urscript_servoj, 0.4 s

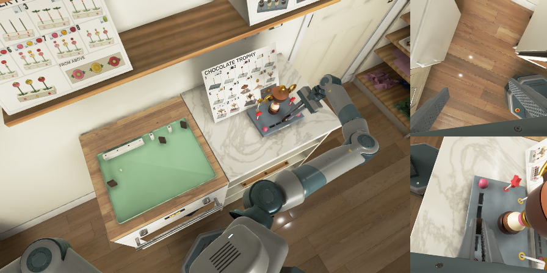R joints 98 126 -102 75 -63 87 67, 125 -795 942, 35 35 -87, 84 -53 13, 11. L joints 99 -6 90 91 81 91 95, 560 554 1071, 0 0 -100, 0 -100 0, 128. Torso joints 734. Base. Camera 119 8 2063, 25 -38 -89, -85 -52 -2
servoj([1.7107, 2.2021, -1.7880, 1.3016, -1.1025, 1.5116, 1.1696]) # right
rq_move(233) # right
servoj([1.7320, -0.1130, 1.5663, 1.5883, 1.4103, 1.5908, 1.6639]) # left
rq_move(0) # left
set_torso([0.734])
set_base([0.000, 0.000, 0.0000])

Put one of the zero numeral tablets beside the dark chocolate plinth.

servoj([1.6864, 2.1546, -1.8041, 1.2947, -1.1373, 1.5281, 1.2331]) # right
rq_move(240) # right
servoj([1.7337, -0.1129, 1.5653, 1.5892, 1.4091, 1.5918, 1.6625]) # left
set_torso([0.733])
set_base([0.000, 0.000, -0.0002])
